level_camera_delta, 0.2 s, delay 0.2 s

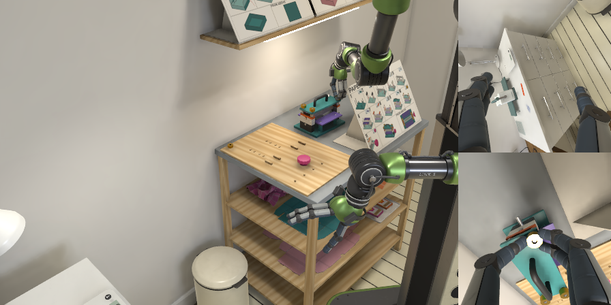R 448 862 1846, 1 100 -6, 31 -6 -95, 14, tips 0 -18 144, 12 14 145, -12 13 145. L 170 798 870, -76 65 -1, 65 76 1, 126, tips 0 75 145, 12 -74 147, -12 -74 147. Base. Camera 996, -3 52 85, 100 6 0

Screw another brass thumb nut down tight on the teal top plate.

R500499500502515499486t500513495i500491497m500494497 L500500500500500500500i500500500m500500500 B500500500
